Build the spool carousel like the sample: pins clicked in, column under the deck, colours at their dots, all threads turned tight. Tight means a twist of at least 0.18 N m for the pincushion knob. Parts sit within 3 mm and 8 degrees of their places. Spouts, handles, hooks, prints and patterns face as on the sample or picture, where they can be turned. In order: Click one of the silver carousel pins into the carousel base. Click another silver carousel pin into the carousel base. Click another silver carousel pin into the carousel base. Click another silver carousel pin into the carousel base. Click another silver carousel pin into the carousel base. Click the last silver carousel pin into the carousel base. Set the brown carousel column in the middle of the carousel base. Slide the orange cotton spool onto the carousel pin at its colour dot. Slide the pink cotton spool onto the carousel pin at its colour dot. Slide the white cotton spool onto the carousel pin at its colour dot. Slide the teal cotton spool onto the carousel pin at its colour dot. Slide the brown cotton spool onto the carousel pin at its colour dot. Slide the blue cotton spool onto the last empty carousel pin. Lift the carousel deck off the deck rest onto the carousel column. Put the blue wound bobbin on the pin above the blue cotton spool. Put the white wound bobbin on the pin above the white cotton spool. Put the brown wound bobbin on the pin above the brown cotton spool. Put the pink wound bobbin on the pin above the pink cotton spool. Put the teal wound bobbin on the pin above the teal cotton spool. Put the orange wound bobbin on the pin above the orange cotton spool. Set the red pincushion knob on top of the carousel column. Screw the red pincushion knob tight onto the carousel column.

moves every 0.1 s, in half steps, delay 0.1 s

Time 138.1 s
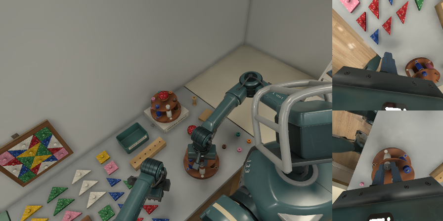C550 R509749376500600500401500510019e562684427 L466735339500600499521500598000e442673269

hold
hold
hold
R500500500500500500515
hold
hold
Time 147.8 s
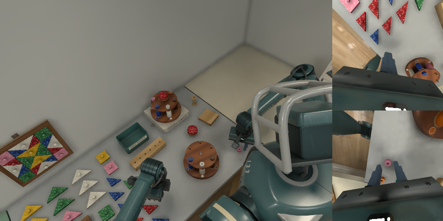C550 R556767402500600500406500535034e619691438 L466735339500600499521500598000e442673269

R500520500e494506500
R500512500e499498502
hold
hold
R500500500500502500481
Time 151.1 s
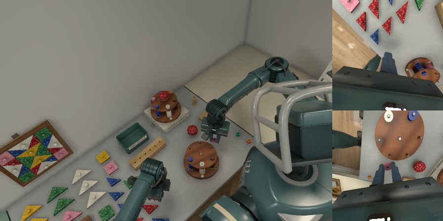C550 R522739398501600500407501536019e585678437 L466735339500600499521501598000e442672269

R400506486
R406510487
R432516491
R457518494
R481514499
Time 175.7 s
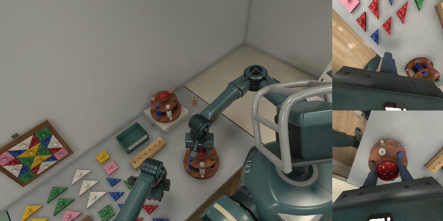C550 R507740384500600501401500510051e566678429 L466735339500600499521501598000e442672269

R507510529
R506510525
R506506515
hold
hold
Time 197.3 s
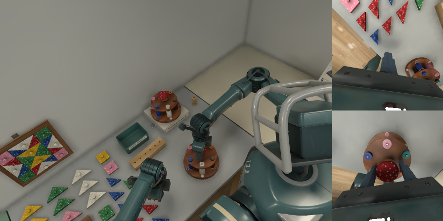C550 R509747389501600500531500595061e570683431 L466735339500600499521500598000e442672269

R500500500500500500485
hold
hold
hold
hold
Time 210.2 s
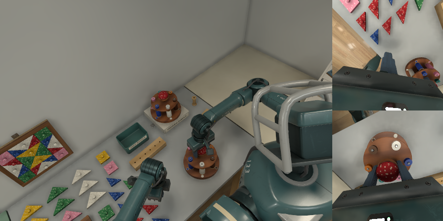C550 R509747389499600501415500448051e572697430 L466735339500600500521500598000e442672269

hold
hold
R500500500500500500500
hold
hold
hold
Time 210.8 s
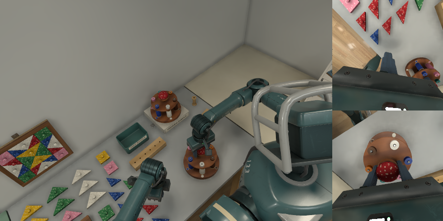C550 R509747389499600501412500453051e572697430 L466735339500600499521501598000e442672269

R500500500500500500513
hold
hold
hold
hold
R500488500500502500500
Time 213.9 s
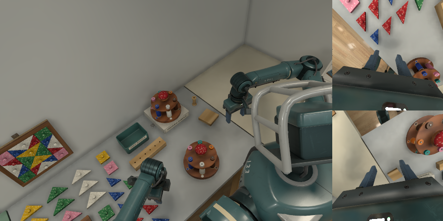C550 R549723415500600500411500454064e619680438 L466735339500600499521500598053e442673269

hold
hold
hold
hold
hold
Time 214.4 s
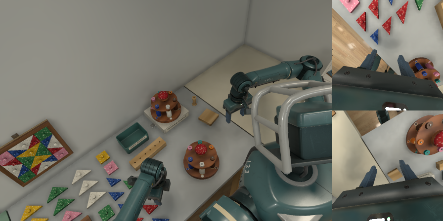C550 R549723415500600500411500454064e619680438 L466735339500600499521500598060e442673269

hold
hold
hold
hold
hold
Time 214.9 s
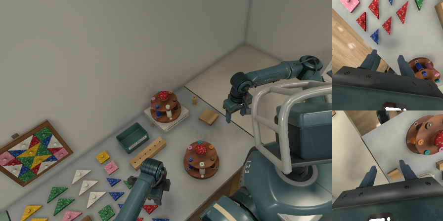C550 R549723415500600500411500454064e619680438 L466735339500600499521500598060e442673269

done
